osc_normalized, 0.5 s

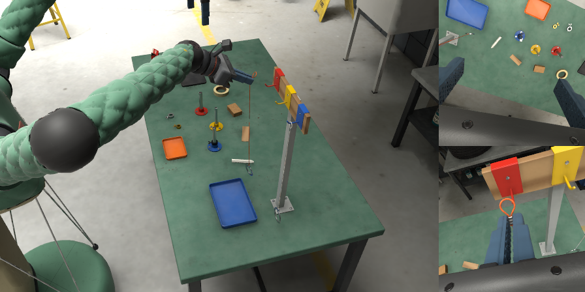R 837 -309 537, 85 -14 -51, -17 -99 0, 5. L 766 -94 667, 0 0 -100, 0 100 0, 110. Camera 338 -1239 1274, 29 66 -69, 92 -40 -1

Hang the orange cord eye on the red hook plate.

[0.014, 0.004, 0.007, -0.012, -0.022, 0.001, 1.00, -0.003, 0.001, 0.002, 0.000, 0.000, 0.000, -1.00]
